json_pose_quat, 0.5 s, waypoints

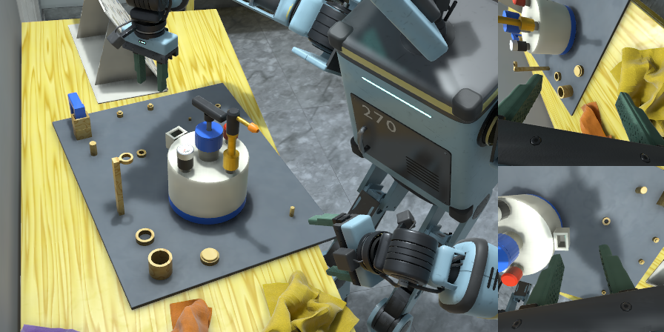R 442 -424 1096, 1 1 -100, 28 -96 -1, 44. L 459 106 1035, -7 -78 -62, 5 62 -79, 90. Base. Camera 1127 541 1911, -54 -52 -67, -73 68 6
{"right": {"position": [0.442, -0.424, 1.096], "rotation": [0.006, -0.990, -0.140, -0.007], "gripper": 0.044}, "left": {"position": [0.459, 0.106, 1.035], "rotation": [0.021, -0.039, -0.899, 0.436], "gripper": 0.090}, "base": [0.000, 0.000, 0.000]}

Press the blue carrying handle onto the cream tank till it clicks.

{"right": {"position": [0.465, -0.516, 1.047], "rotation": [0.003, -0.959, 0.285, -0.007]}}
